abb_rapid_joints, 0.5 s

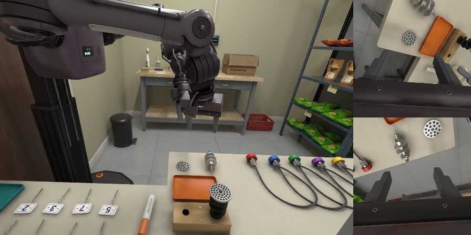R joints 99 42 -105 68 -67 25 41, 624 -232 978, 11 37 -92, -98 18 -4, 70. L joints 110 5 -127 84 -27 13 30, 558 -109 950, 20 -44 -87, 46 -74 48, 72. Torso joints 742. Camera 597 -713 1220, -11 91 -41, 99 14 5
T_ROB_R: MoveAbsJ [98.5,41.7,-105.0,68.3,-66.5,25.3,41.3], vmax, fine, tool0;
T_ROB_R: g_MoveTo 70.0;
T_ROB_L: MoveAbsJ [109.6,5.0,-127.2,84.0,-27.3,13.2,29.8], vmax, fine, tool0;
T_ROB_L: g_MoveTo 72.0;
Set_torso [741.9];

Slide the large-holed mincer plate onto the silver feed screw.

T_ROB_R: MoveAbsJ [98.6,41.7,-105.0,68.3,-66.6,25.3,41.3], vmax, fine, tool0;
T_ROB_L: MoveAbsJ [101.7,4.5,-128.2,81.8,-18.3,5.3,-10.2], vmax, fine, tool0;
Set_torso [741.1];
